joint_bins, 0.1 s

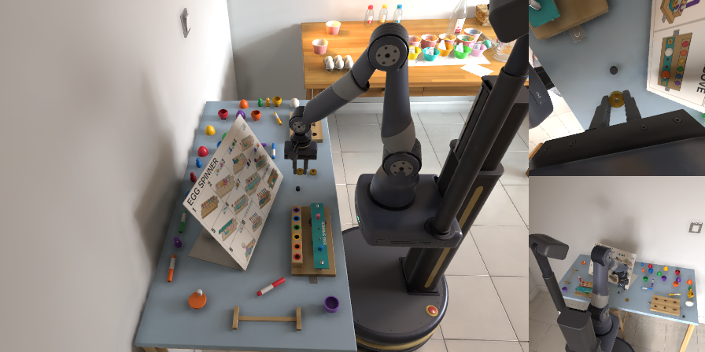R joints 12 22 113 0 45 -101, 377 -70 60, 0 0 -100, 100 -3 0, 25. Torso joints 417. Base. Camera 407 874 957, 8 -71 -70, -100 -6 -5

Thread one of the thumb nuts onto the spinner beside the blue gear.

116 121 129 130 133 115 1 128 128 128 128
